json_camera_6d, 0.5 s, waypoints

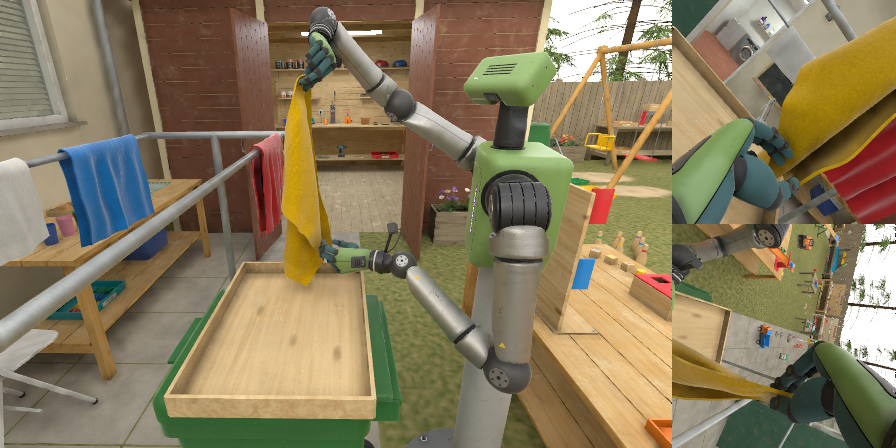R -77 -345 864, -60 78 -16, 66 38 -65, 0, tips 16 35 126, 25 49 125, 4 52 126, -10 43 56, -22 42 50. L -17 58 1028, -55 -30 78, 83 -20 51, 22, tips 15 -28 124, 24 -66 125, 6 -65 125, -10 -40 65, -22 -39 57. Camera 1473, -1 -93 -36
{"right": {"position": [-0.077, -0.345, 0.864], "rotation": [0.446, 0.499, 0.743, 0.661, 0.376, -0.649], "gripper": 0.000, "thumb": [0.016, 0.035, 0.126], "index": [0.025, 0.049, 0.125], "middle": [0.004, 0.052, 0.126], "ring": [-0.010, 0.043, 0.056], "little": [-0.022, 0.042, 0.050]}, "left": {"position": [-0.017, 0.058, 1.028], "rotation": [-0.005, -0.933, -0.359, 0.834, -0.202, 0.514], "gripper": 0.022, "thumb": [0.015, -0.028, 0.124], "index": [0.024, -0.066, 0.125], "middle": [0.006, -0.065, 0.125], "ring": [-0.010, -0.040, 0.065], "little": [-0.022, -0.039, 0.057]}}

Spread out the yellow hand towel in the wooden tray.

{"right": {"position": [-0.077, -0.345, 0.864], "rotation": [0.446, 0.499, 0.744, 0.662, 0.376, -0.649], "gripper": 0.000, "thumb": [0.017, 0.061, 0.116], "index": [0.021, 0.039, 0.122], "middle": [0.005, 0.041, 0.120], "ring": [-0.010, 0.043, 0.056], "little": [-0.021, 0.042, 0.050]}, "left": {"position": [-0.023, 0.055, 1.035], "rotation": [-0.005, -0.933, -0.359, 0.834, -0.202, 0.514], "gripper": 0.020, "thumb": [0.015, -0.029, 0.124], "index": [0.023, -0.065, 0.125], "middle": [0.006, -0.065, 0.125], "ring": [-0.010, -0.040, 0.066], "little": [-0.021, -0.039, 0.059]}}
